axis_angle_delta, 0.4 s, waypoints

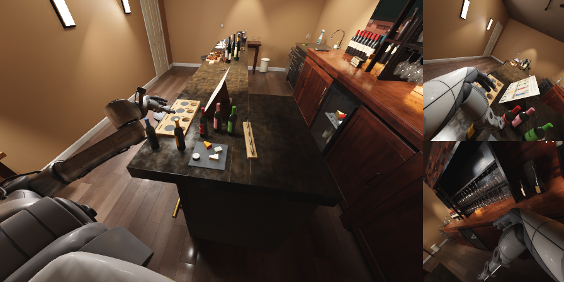R 670 -431 351, 80 44 -40, 48 -88 1, 104, tips 9 -10 133, 25 112 135, 6 113 135, -11 113 131. L 578 512 292, 79 -38 -48, -43 -90 0, 73, tips 12 -8 134, 26 -97 135, 6 -97 135, -10 -43 71. Base. Head 29 41. Camera 128 41 637, 65 37 -66, 49 -87 0

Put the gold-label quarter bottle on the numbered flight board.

right position: -0.1 0.0 0.0; thumb: 0.0 0.0 0.0; index: 0.0 0.0 0.0; middle: 0.0 0.0 0.0; ring: 0.0 0.0 0.0
left position: -4.3 3.8 -15.2; rotation: 0.36 0.76 0.54 2.8; gripper: 7.4; thumb: 0.0 0.2 0.0; index: 0.0 0.0 0.0; middle: 0.0 0.0 0.0; ring: -0.1 0.0 0.1
base: 0.0 0.0 0.0
